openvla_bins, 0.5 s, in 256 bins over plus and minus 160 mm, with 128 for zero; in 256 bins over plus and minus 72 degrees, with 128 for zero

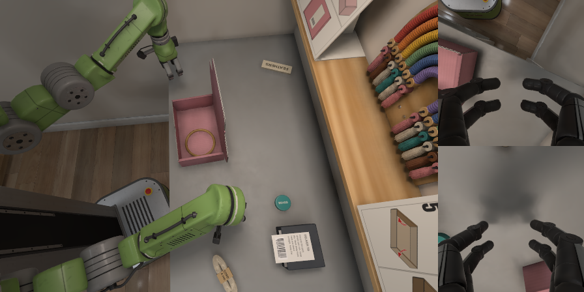R 15 196 690, 3 30 95, -98 -18 8, 65, tips 18 -43 147, 18 38 147, -18 38 147, -18 -38 147. L -181 -290 839, 3 35 94, -46 -83 32, 30, tips 19 23 130, 18 -23 130, -18 -23 130, -18 23 131. Base. Camera 799, -2 -35 -94

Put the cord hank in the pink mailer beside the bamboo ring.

127 225 110 127 112 86 137 128 128 128 128 130 128 128 130 128 128 126 128 128 128 128 128 128 128 60 128 128 128 128 128 128 128 128 128 128 128 128 128 128 128
